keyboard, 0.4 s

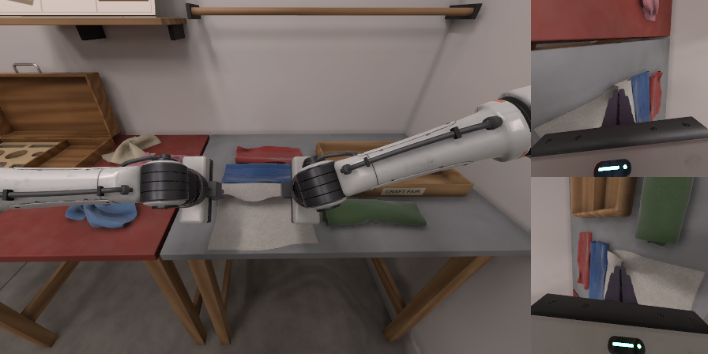R 73 372 421, -3 70 72, 0 72 -70, 2. L -126 373 421, 8 70 71, 0 -71 71, 2. Base. Camera 413, 0 60 80, 100 0 0

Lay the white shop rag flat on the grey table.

R> f13 s10 i1 L> f14 s11 i1
